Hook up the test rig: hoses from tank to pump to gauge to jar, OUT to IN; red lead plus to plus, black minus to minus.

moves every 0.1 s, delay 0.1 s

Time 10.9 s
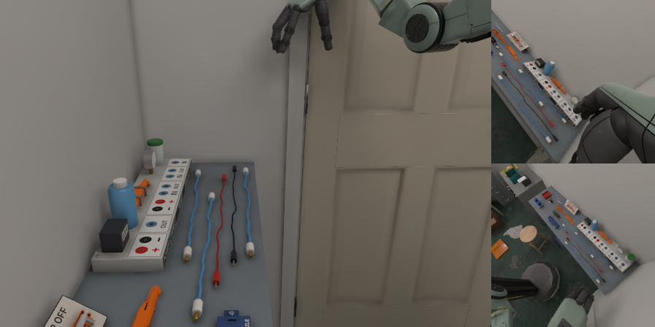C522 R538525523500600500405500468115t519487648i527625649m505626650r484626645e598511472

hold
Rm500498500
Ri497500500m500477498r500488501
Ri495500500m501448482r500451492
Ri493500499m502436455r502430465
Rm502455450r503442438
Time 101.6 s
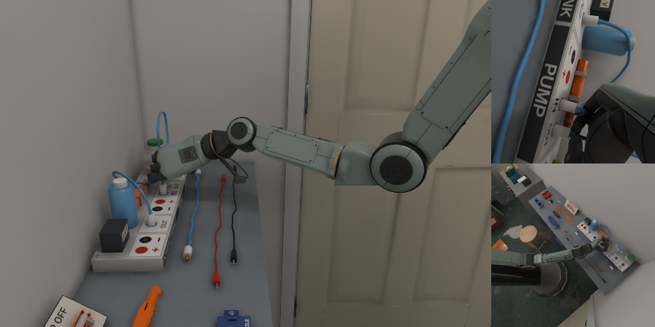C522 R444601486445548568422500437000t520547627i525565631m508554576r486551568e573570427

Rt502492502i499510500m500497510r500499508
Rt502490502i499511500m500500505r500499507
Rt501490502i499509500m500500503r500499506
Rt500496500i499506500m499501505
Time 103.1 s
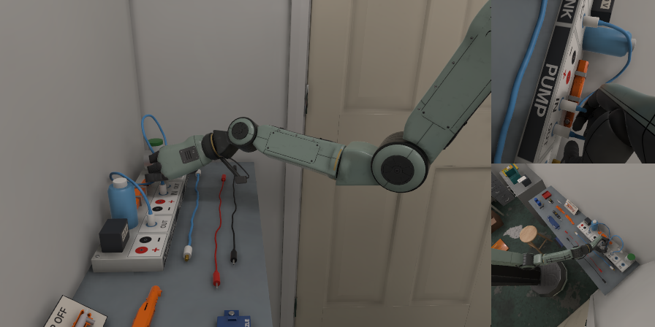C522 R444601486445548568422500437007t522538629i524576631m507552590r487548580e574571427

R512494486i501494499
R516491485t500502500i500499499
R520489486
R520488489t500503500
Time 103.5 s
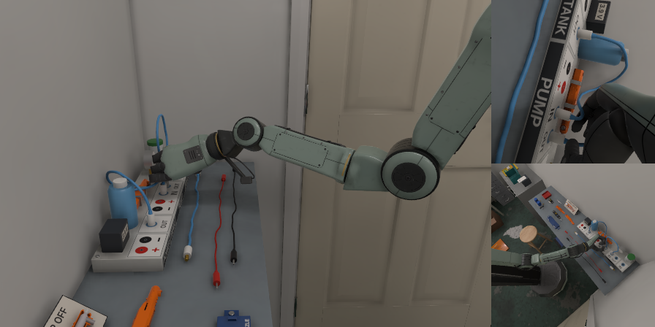C522 R449598481445548569422501437005t522540629i523576633m507552590r487548580e580573423

R519489489t500503500i501496497
R516492490499499500500t500503500
R510494495499501501500t500499500
R505497500498502501500t500500499i500497499m500500499r500500499
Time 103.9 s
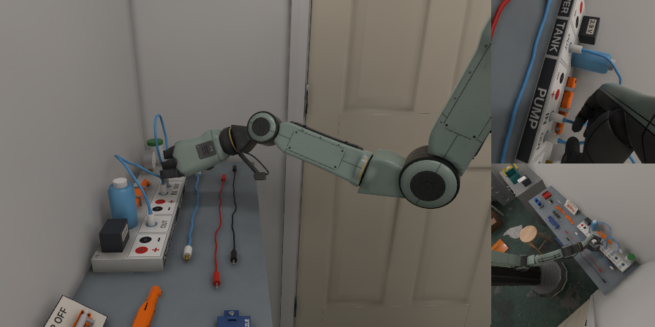C522 R456594477445548568422500437001t523544629i524574631m507552590r487548580e586575420

R503498501497503501500t500499500i500499500m501500500r500501500
R504498501496504502500t500503500i501496500
R504499500496505502500i501496500m500500501
R504499502495506502500i500495500
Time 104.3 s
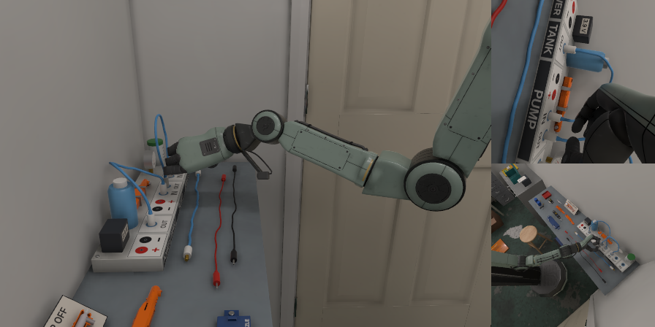C522 R458594477448550569419495442000t523544629i525571630m508552589r487549580e587576419

R502499503494506503500t500502499i500497499m500500499r500499499
R501501504493507503500t500499500i500499500m500501500r500499500
R502501504492509503500t500501499i500498499m500500499
R502501505492510504500t500504498i501495498m500500497r500500497
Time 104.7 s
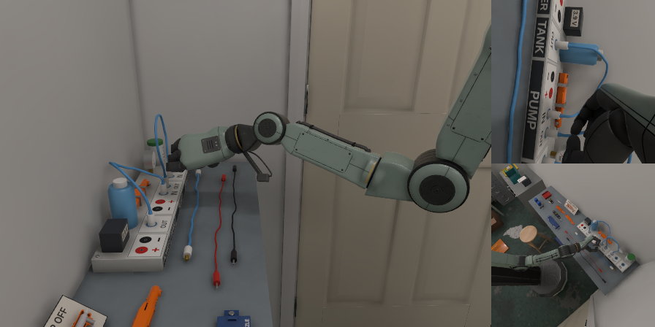C522 R460594479453555569414486452000t523546628i525568630m508553589r487548580e588576418

R501501505491510504500t500501500i500499500m500500501r500501500
R500502506490511504500t500499501i500501501r500500501
R499502508489512505500m500500502
R499503508489513505500t500498501
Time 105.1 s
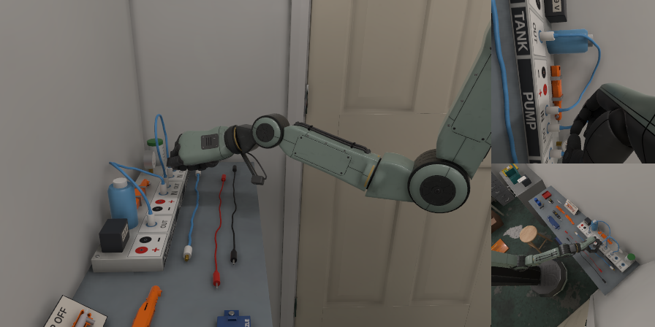C522 R460595481460562567408474470000t522547628i525567630m508552590r487548580e587576418

R499504508489513505500
R500503507489512505500
R500503507491510504500
R499502506492509504500
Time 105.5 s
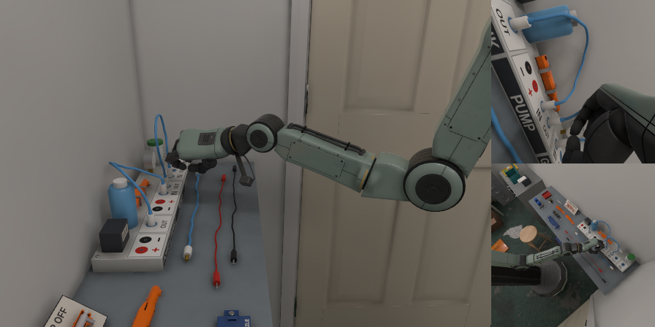C522 R460597485467571563407464492000t522545629i525567630m508552590r487548580e585575419

R499502506492509504500
R499502506493509503500
R500503505493509503500
R500503505492508503500
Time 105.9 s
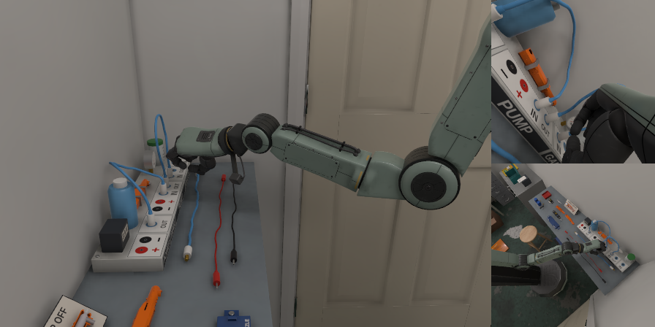C522 R460598487472576558409459510000t522545629i525567630m508552590r487548580e583575419

R499502506492508504500
R499501505494507503500
R500501502
hold
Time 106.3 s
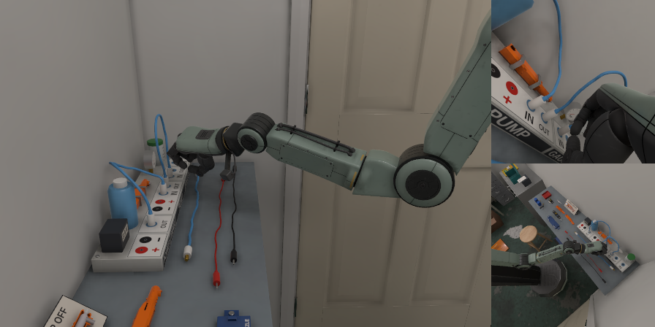C522 R460599489474581553413457524000t522545629i525567630m508552590r487548580e581574420

hold
hold
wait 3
R500499500
hold
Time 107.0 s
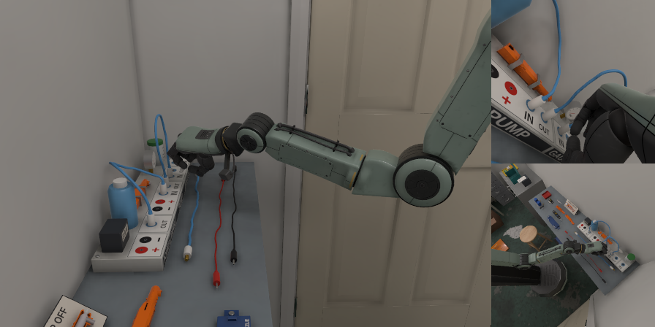C522 R460599489474581553413457523000t522545629i525567630m508552590r487548580e581574420

hold
hold
R500501502497504501500
R500502505493507503500
R500503506492509504500
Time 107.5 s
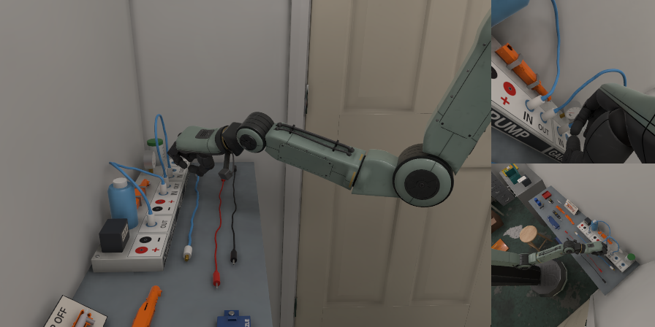C522 R460599490475582551415456528000t522545629i525567630m508552590r487548580e580574421

R500503507492509503500
R499502506492508503500
R499502506493509503500
R500503506493509503500
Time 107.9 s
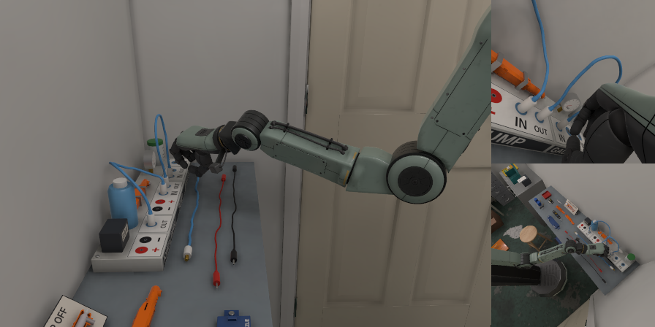C522 R460601492477587544422456545000t522545629i525567630m508552590r487548580e577573422

R500502506492508504500
R500502506492508504500
R500503506492509503500
R500503507492509503500
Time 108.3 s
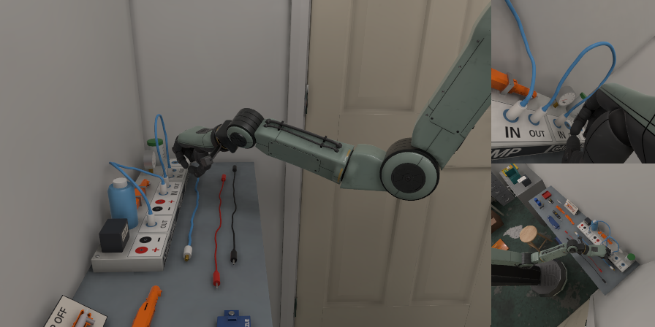C522 R460602495477590536431458559000t522545629i525567630m508552590r487548580e574571424

R500502507493509503500
R500502506493508503500
R500502506492508503500
R500503506492509503500
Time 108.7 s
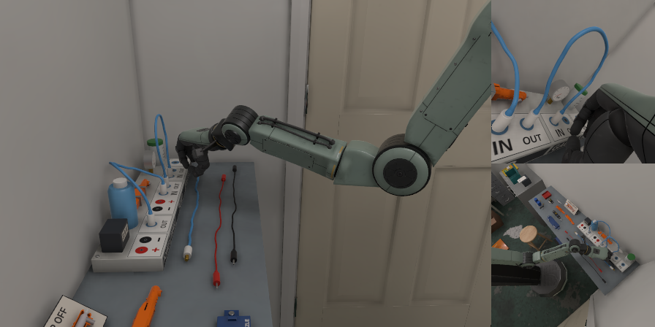C522 R460603497477593528442463573000t522545629i525567630m508552590r487548580e572570425

R500503506493509504500
R500503507493509504500
R500503507492508503500
R500503506492508503500
